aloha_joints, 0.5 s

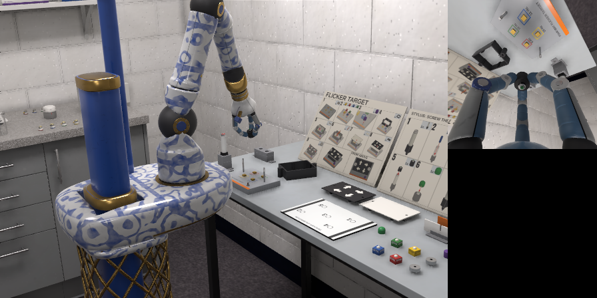R joints 15 16 48 130 -39 20 -39, 438 198 193, 34 17 -92, -25 97 8, 21, tips 0 -19 146, 16 9 146, -15 9 146. Torso joints 572. Base. Camera -596 -1386 712, 48 83 -29, 86 -52 -5
[0.263, 0.276, 0.831, 2.273, -0.687, 0.356, -0.689, 0.15, 0.000, -0.019, 0.146, 0.016, 0.009, 0.146, -0.015, 0.009, 0.146, 0.572, 0.000, 0.000, 0.000]

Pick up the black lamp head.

[-0.054, 0.663, 0.912, 1.733, -0.662, 0.945, -0.845, 0.04, 0.000, -0.007, 0.141, 0.001, 0.000, 0.138, -0.001, 0.000, 0.138, 0.572, 0.000, 0.000, 0.000]
